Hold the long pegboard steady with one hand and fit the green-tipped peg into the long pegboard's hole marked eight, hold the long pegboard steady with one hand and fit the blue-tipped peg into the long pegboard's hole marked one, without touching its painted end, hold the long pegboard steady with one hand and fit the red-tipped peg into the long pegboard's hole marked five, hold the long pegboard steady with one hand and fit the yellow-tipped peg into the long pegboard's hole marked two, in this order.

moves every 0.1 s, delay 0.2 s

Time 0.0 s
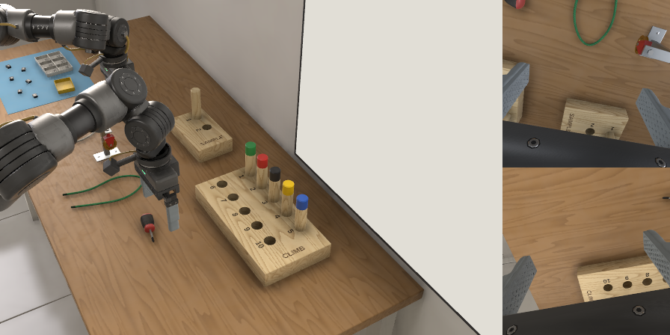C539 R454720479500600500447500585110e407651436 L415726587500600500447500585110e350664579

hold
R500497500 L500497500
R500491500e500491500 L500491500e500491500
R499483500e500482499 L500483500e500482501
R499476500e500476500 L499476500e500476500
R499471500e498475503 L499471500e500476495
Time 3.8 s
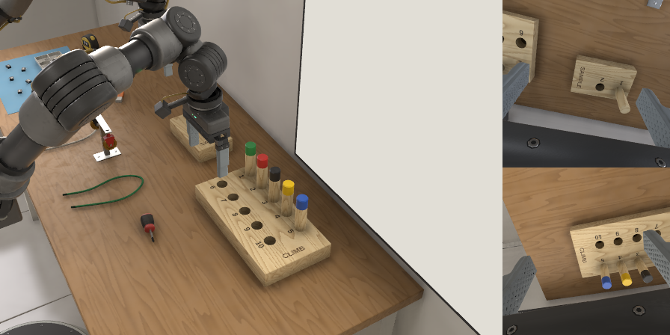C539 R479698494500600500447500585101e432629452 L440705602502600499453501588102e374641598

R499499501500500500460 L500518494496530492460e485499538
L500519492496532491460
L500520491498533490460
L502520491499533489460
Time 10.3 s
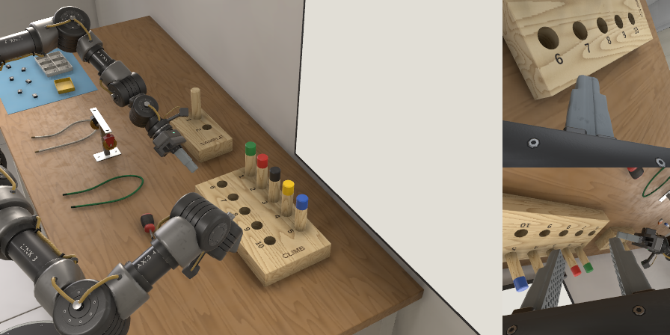C539 R481743491489571570403479507046e440709407 L463769572566555448480446418000e374698640

R514508583493471464500e540501566
R510500581491470462500e535489567
R505495577490469461500e529479566
R500493568489470462500e522471560
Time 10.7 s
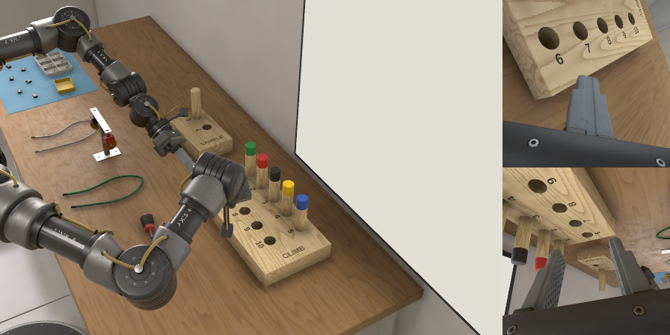C539 R487748525500580560410526465046e457710434 L463770572566554448480446418000e374698640

R496494556488471464500e515470552
R494495544488473467500e509469544 L499500500e500501501
R494496535488475470500e505470538
R496495529487476471500e502467534
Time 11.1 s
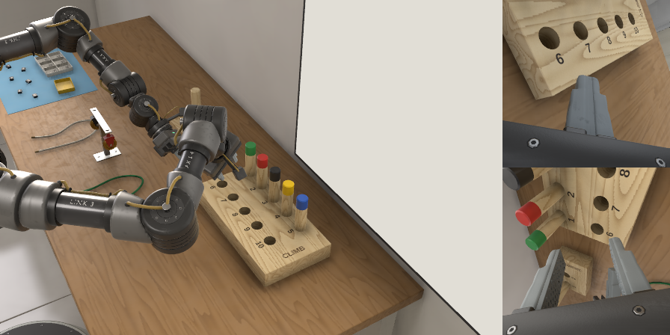C539 R485746549519585550455552428046e464698457 L462770572566554448480446418000e374698640

R497495524487477472500e499467532
R499492521487479473500e497466529
R500492516487481475500e496470525
R501491513488483477500e494470524
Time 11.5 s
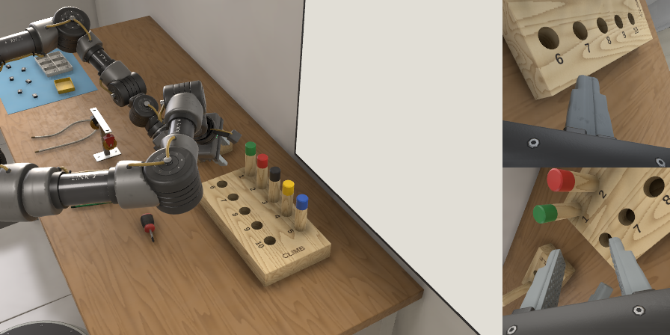C539 R484744560537582543502546411046e464685470 L462770572566554448480446418000e374698640

R503491509489485478500e493473521
R504490507489487480500e492474518
R504490505490489482500e492477516
R504491503491490485500e492480514
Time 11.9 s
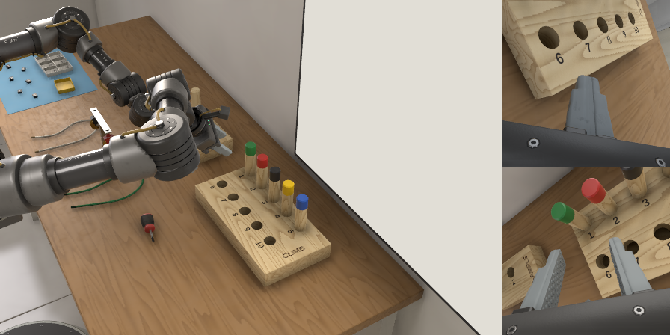C539 R486740564552575540533525409046e461673478 L462769572566554448480446418000e374698640

R504491502492492487500e493482511
R504492501493493489500e494485509
R503493500494495491500e495489507
R502495500496497494500e496492505
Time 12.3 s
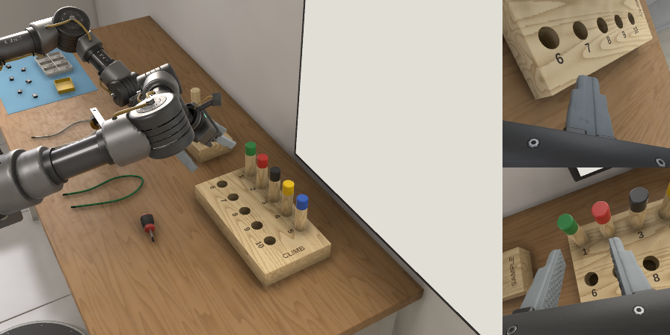C539 R487736565562569539548507412046e458666483 L462769572566554448480446418000e374698640

R502497500498498496500e497494503
R501498500499499498500
hold
hold
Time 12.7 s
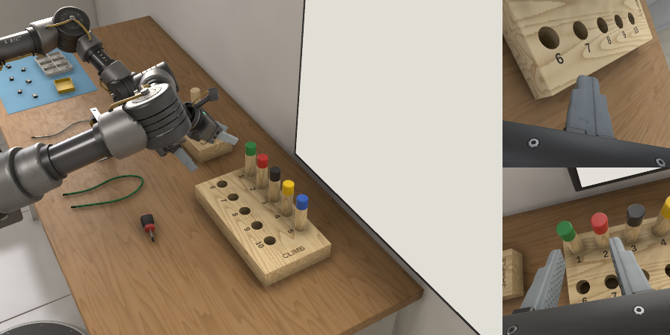C539 R488735565565566538551500414046e457663485 L462769572566554448480446418000e374698640

hold
R501506504 L503506499
R502513510 L508512498
R504523518 L512519496
R506529524 L514522496
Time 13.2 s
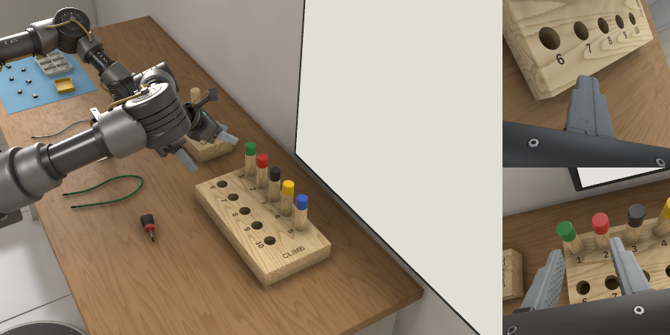C539 R488737567564566538551500414046e457665487 L464772571566554448480446418000e375700639

R508535528 L511520497
R509535528 L507514499
R511531523 L502510499
R514526519 L500509499
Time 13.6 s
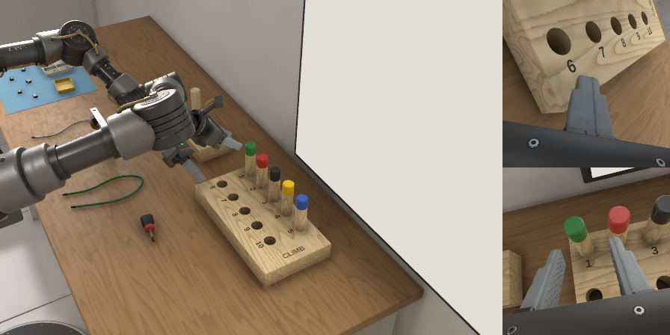C539 R491750578564566538551500414046e458675497 L468780570566554448480446418000e378707635

R518523515 L500509500
R520521512 L500508500
R519519510
R517517509e498511509 L500509500
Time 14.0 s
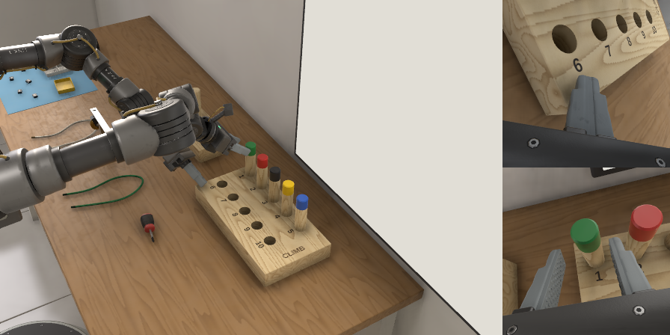C539 R498760585565566538551500414046e458685503 L468781570566553448480446419000e378709634

R514514508
R512511506
hold
R504503501
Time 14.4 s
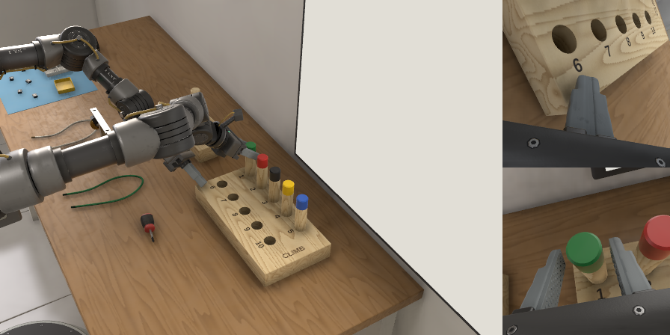C539 R503766588565566538551500414046e457689506 L468781570567553448479445419000e378710634

R502501500
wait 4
R503502501
hold
hold
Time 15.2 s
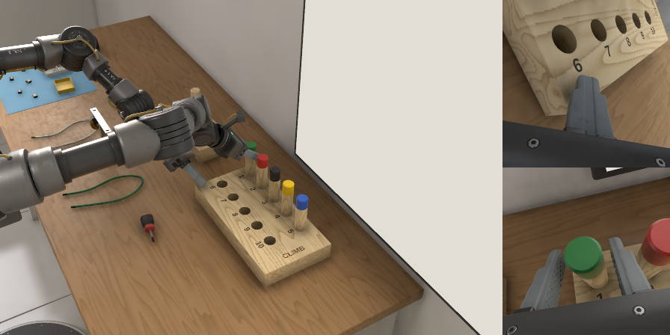C539 R504766588565566538551500414046e457690507 L468781570567553448479445419000e378710634

hold
R502501500500500500460
R502501500500500500460
R502502500500500500460
R502502500500500500468
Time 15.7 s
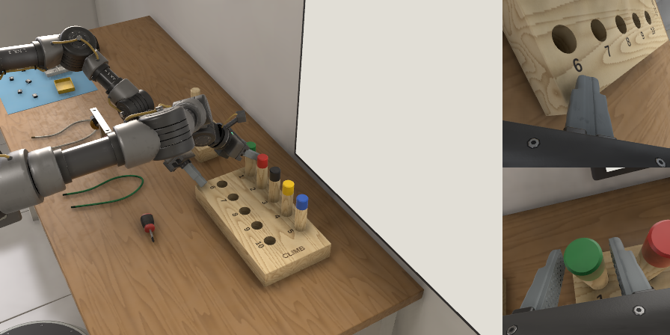C539 R504767588565566538551500414040e457690507 L468781570567553448479445419000e378710634

hold
hold
R501499500
R501492500
R502482501
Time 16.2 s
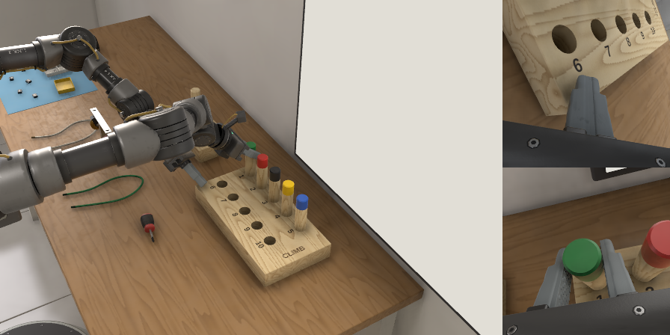C539 R504767588565566538551500414029e457690507 L468781570567553448479445419000e378710634

R502473501
R501469500
R498470497
R492476491
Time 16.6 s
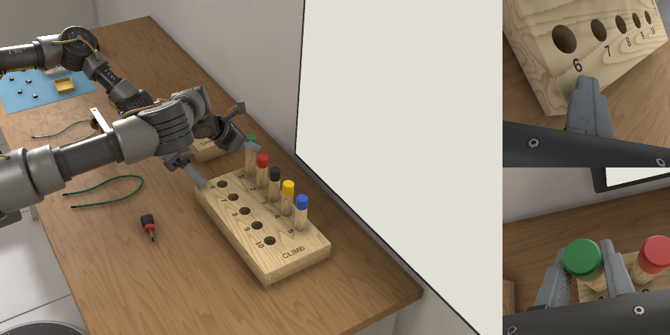C539 R504757588565566538551500414029e457684505 L468781570567553448479445419000e378710634

R484485481
R481494469e505485475
R486499461
R495503455
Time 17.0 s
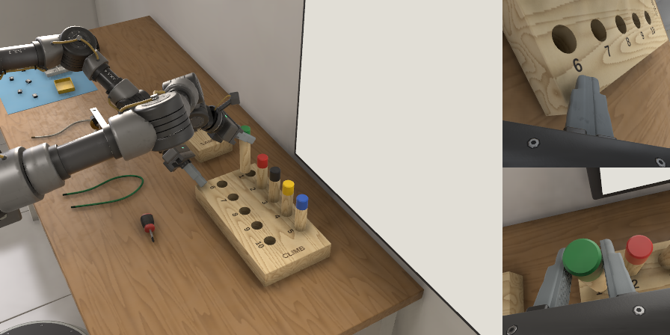C539 R498749581565565538551500414029e458677498 L468781570567553447479445419000e378710634

R505507451
R510508450
R510507453
R508506461e502501460
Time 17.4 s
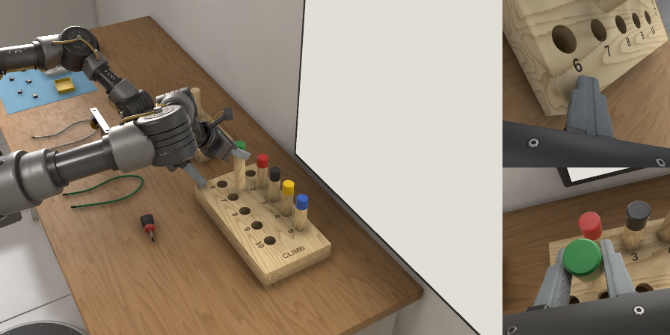C539 R498751562565566538551500414029e462676480 L468781570567553448479445419000e378710634

R507505471
R505504483
R503502493
hold
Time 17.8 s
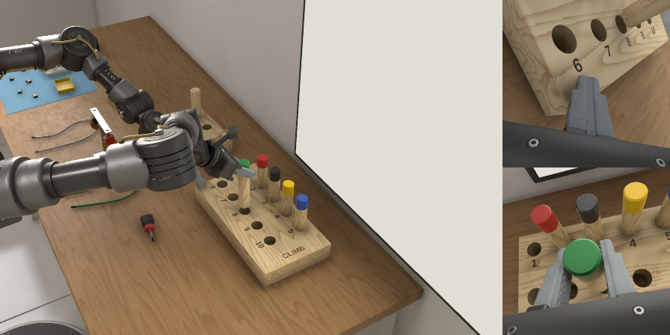C539 R500752549565566539551500414029e462677467 L468781570567553448479446419000e378710634

hold
hold
R502505501
R502509501
R502512500
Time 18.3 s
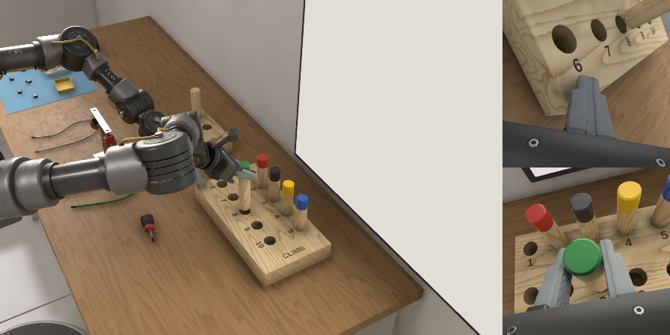C539 R500752549565566538551500414029e462677466 L468781570567553448479445419000e378710634

R502512500
R501512500
R501513500
R501515501
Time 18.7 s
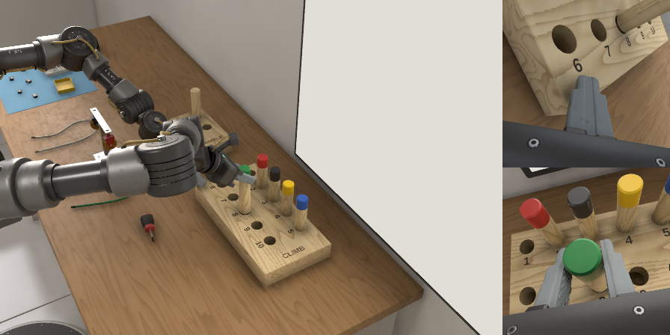C539 R500756549565566538551500414029e463680467 L468781570567553448479445419000e378710634

R502515501
R501516500
R501516500
R501515500
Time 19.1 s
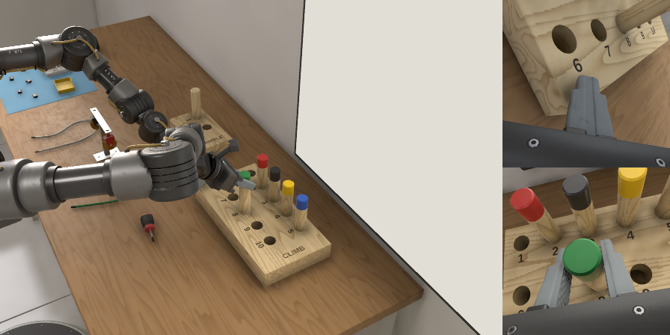C539 R500762549565566538551500414029e464684467 L468781570567553448479445419000e378710634

R501513500
R502508500
hold
hold
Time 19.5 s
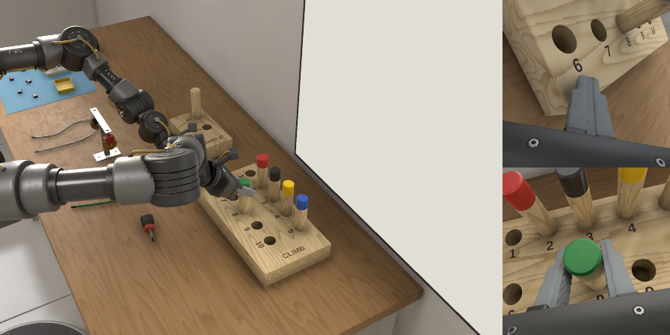C539 R500767549565566538551500414029e464687468 L468781570567553448479446419000e378710634

R501505500499500501517
hold
hold
hold
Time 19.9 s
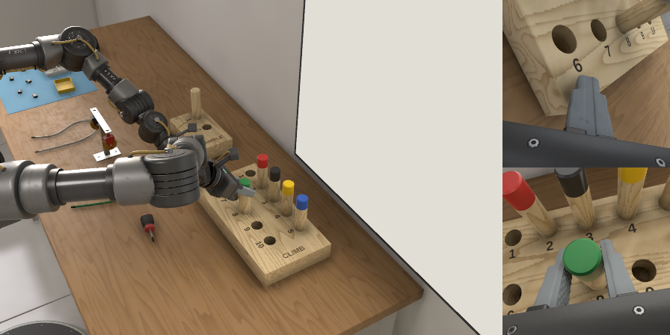C539 R500767549565566538551500414040e464687468 L468781570567553448479446419000e378710634

R502500500
R500494500e499492501
R499486499
R496474498500500500500
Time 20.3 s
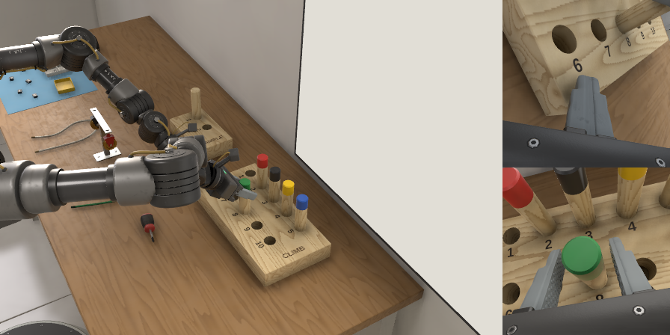C539 R500767548565566538551500414046e464686468 L468781570567553448479445419000e378710634

R496466495
R502467491
R511475487
R525489479e496495473
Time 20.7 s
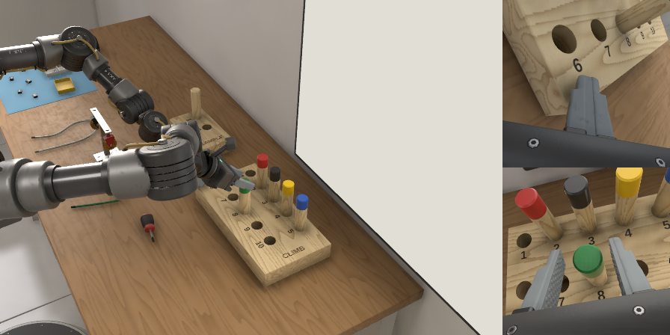C539 R499754546565566538551500414046e463679464 L468781570567553448479445419000e378710634

R536502473e497505468
R541512469e498514468
R539519470e498518472
R535526473
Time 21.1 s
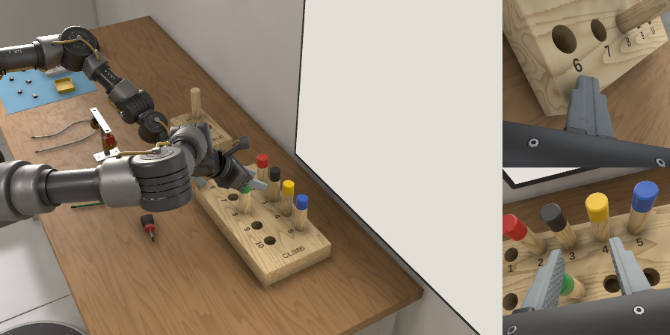C539 R511753536565566538551500414046e462680453 L468781570567553448479446419000e378710634

R533530477e500529483
R529530487e502528494
R526527497
R524524507
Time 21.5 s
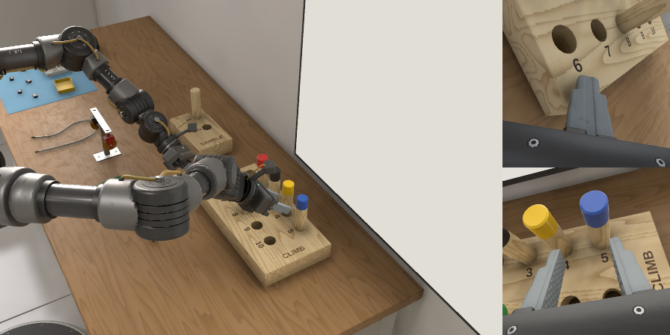C539 R524764527565566538551500414046e462690447 L468781570567553448479446419000e378710635

R522523511
R519520512
R516517510
R514514508
